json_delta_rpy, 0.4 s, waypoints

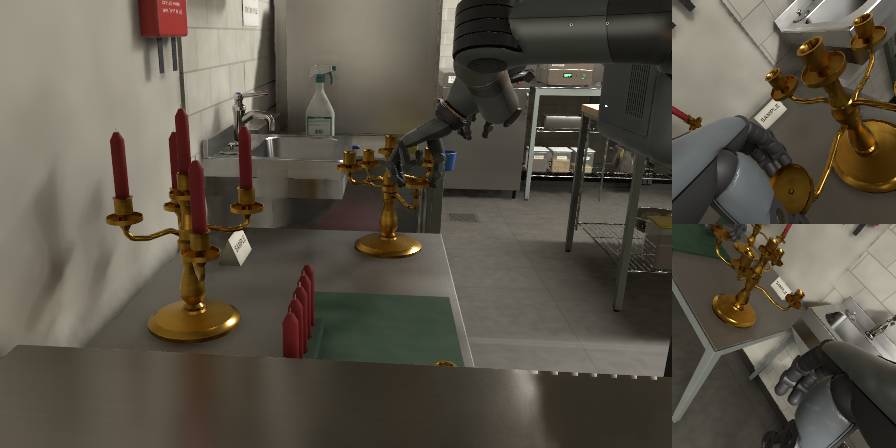R 266 -649 1025, 0 -1 -100, 91 42 -1, 38, tips 17 19 123, 26 74 125, 6 74 124, -13 40 66. L 443 -207 994, 0 1 -100, -99 17 0, 50, tips 17 -12 123, 26 -79 124, 6 -79 125, -13 -42 57. Base. Camera 510 1035 1280, 8 -95 -30, -100 -8 1

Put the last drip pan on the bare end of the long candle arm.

{"right": {"position": {"x": -0.1, "y": 0.5, "z": 0.3}, "thumb": {"thumb_x": -0.4, "thumb_y": -0.1, "thumb_z": -0.1}, "index": {"index_x": 0.0, "index_y": -0.1, "index_z": 0.0}, "middle": {"middle_x": 0.0, "middle_y": 0.0, "middle_z": -0.1}, "ring": {"ring_x": -0.2, "ring_y": 0.7, "ring_z": 0.1}}, "left": {"position": {"x": 0.1, "y": -0.3, "z": -3.2}, "grip": 0.37, "thumb": {"thumb_x": 0.2, "thumb_y": -10.6, "thumb_z": -1.1}, "index": {"index_x": 0.1, "index_y": 5.0, "index_z": -0.5}, "middle": {"middle_x": 0.0, "middle_y": 6.4, "middle_z": -1.1}, "ring": {"ring_x": 0.2, "ring_y": 0.8, "ring_z": 0.4}}, "base": {"forward": -0.1, "left": 0.0, "turn_left": 0.0}}
